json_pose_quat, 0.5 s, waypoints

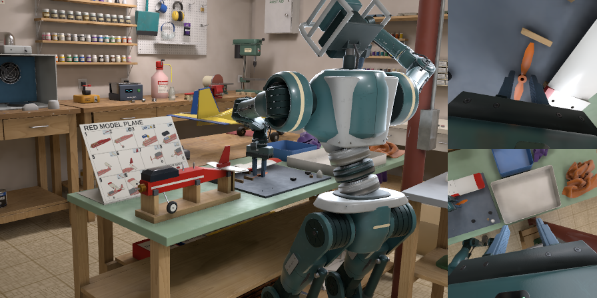R 484 -413 460, 34 -8 -94, 25 -95 17, 56. L 562 1 21, -1 0 -100, 88 48 -1, 31. Base. Camera -1150 993 517, 88 -42 -19, -43 -90 2
{"right": {"position": [0.484, -0.413, 0.460], "rotation": [0.065, 0.974, 0.140, 0.164], "gripper": 0.056}, "left": {"position": [0.562, 0.001, 0.021], "rotation": [0.007, -0.510, -0.860, 0.002], "gripper": 0.031}, "base": [0.000, 0.000, 0.000]}

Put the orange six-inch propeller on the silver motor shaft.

{"left": {"position": [0.562, 0.001, 0.020], "rotation": [0.008, -0.513, -0.858, 0.002], "gripper": 0.000}}
